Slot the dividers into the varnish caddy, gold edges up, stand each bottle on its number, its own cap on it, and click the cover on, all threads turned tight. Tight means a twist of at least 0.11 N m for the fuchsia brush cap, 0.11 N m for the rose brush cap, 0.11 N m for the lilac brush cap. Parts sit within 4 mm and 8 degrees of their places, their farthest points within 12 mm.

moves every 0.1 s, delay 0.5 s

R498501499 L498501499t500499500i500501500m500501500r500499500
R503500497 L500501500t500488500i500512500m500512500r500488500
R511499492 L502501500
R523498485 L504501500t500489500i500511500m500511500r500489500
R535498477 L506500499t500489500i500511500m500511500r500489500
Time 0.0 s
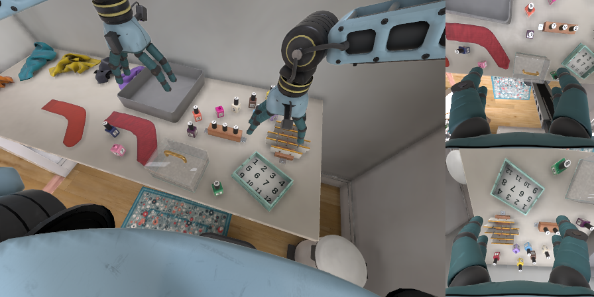C559 R528593321500600500403500523112t519434631i519566631m481566631r481434631e573509272 L444571346499600500597501477112t519566631i519434631m481434631r481566631e383530295

R546497470 L506500499t500489500i500511500m500511500r500489500
R553497464e563512444 L506500499t500489500i500511500m500511500r500489500
R557496460e571529438 L506501500t500489500i500511500m500511500r500489500
R559496459e574548432 L506501500t500489500i500511500m500511500r500489500
R560497459e571563427 L506501500t500489500i500511500m500511500r500489500
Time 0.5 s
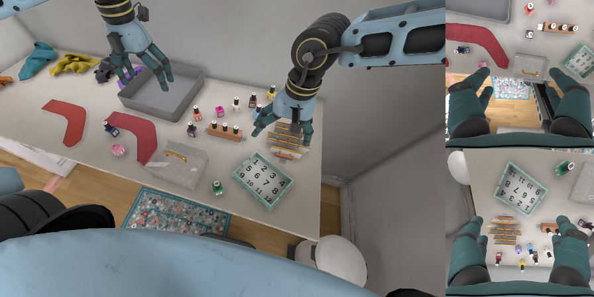C559 R533593318500600500403500523112t519434631i519566631m481566631r481434631e577509270 L445571346499600500597501477091t519553631i519446631m481446631r481554631e384530296

R561497459e561575424 L506501500t500488500i500511500m500511500r500489500
R561497459e549581420 L505501500t500488500i500512500m500512500r500488500
R562497458e533581421 L505501500t500488500i500512500m500512500r500488500
R560497459 L505501500t500494499i500512499m500512499r500488499
R556497461 L505501500t500495499i500506499m500506499r500494499
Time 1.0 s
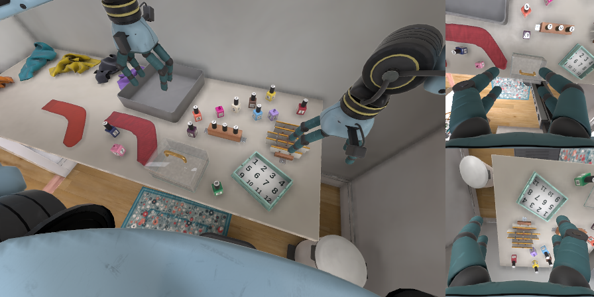C559 R555591304499600501403499523112t519434631i519566631m481566631r481434631e597513253 L448571347499600500597501477058t519536631i519462632m481462632r481538632e385529297

R547498467 L506501501t500498499i500502499m500502499r500498499
R537499474 L506501501t500493498i500509497m500509497r500491497
R525499482 L504501501t500501500i500501500m500501500r500499500
Lt500494498i500512496m500512496r500488496
Lt500502501i500499501m500499501r500501501
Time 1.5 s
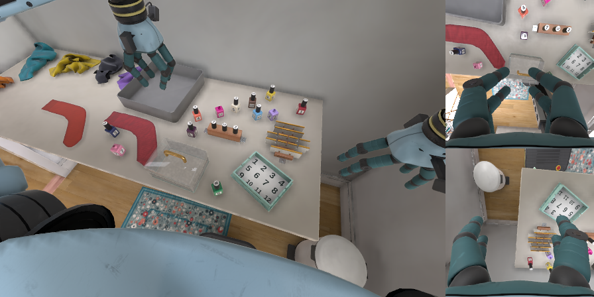C558 R579589288498600501403498522112t519434631i519566631m481566631r481434631e614539227 L451571347499600500597501477027t519521631i519478631m481478631r481522631e387528299

Lt500494498i500509497m500509497r500491497
Lt500503501i500495502m500495502r500505502
R498500500 Lt500503501
hold
Lt500502501
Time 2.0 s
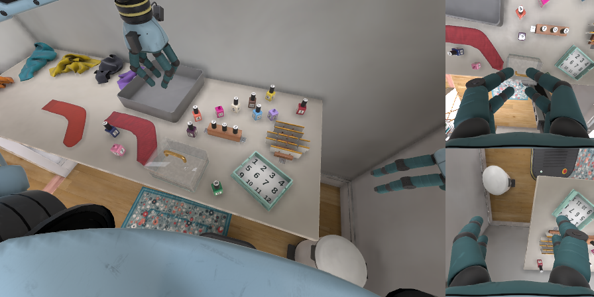C558 R592589280499600500403499523112t519434631i519566631m481566631r481434631e614553213 L453571347499600500597501477014t519516629i519485629m481485629r481515629e388528300

hold
hold
hold
hold
L497501499
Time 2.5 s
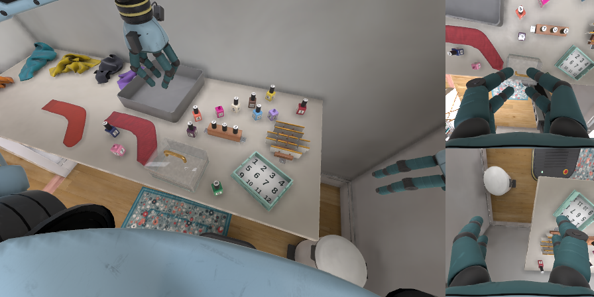C558 R592589279500600500403500523112t519434631i519566631m481566631r481434631e614553212 L453571347499600500597501477020t519518631i519482631m481482631r481518631e389528300

hold
hold
L497501500
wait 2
R498497501 L498499500
R498490501e497500490 L498492499e514482507
R498482501e497491490 L498483499e514473507
R497476500e497485490 L498476499e514466507
R497475500e497484490 L498476499e514466508
R497481501e497490490 L498482500e514472508
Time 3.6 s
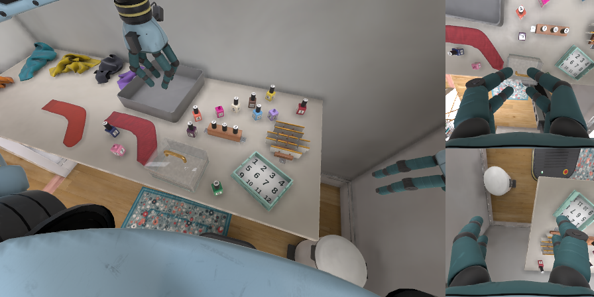C558 R592589279500600500403500523112t519434631i519566631m481566631r481434631e614553212 L453571347499600500597501477021t519519631i519482631m481482631r481518631e388528300

L498491500
hold
R498498501
hold
hold
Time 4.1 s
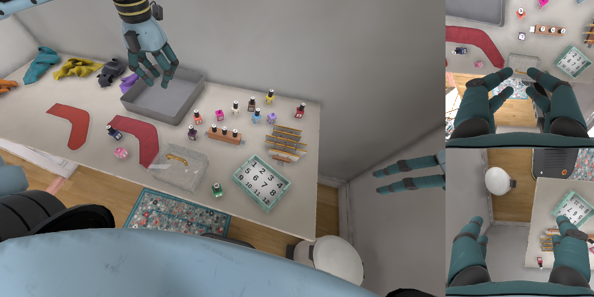C558 R592589279500600500403500523112t519434631i519566631m481566631r481434631e614554212 L453571347499600500597501477021t519519631i519482631m481482631r481518631e388528300

hold
B501501496
B505503485
B511505469
B516507454
B520509443
